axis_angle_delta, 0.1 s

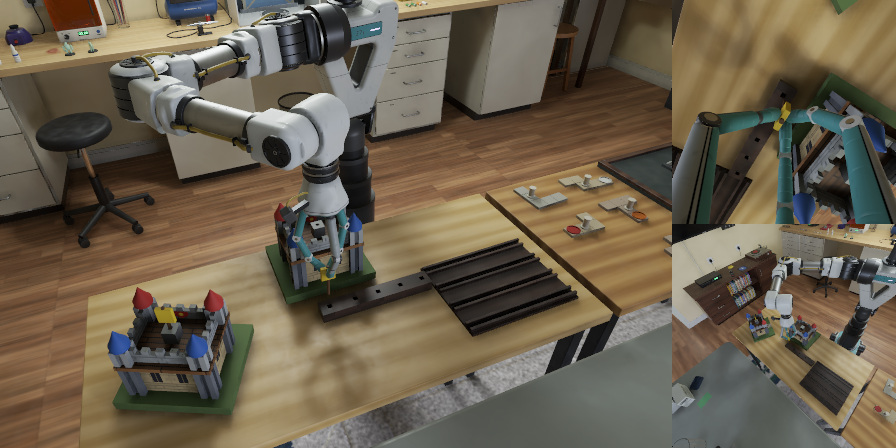R 511 -370 118, 2 -1 -100, -98 18 -2, 3, tips 0 -10 199, 5 5 198, -5 5 198. Base. Camera 1082 -665 720, -69 38 -61, 51 86 -4

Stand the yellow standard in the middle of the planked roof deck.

position: -1.4 0.6 5.3; rotation: 0.60 0.80 0.00 0.5; gripper: 0.0; thumb: 0.0 1.2 -0.4; index: -1.0 -0.8 -0.5; middle: 1.0 -0.8 -0.4
base: 0.0 0.0 0.0
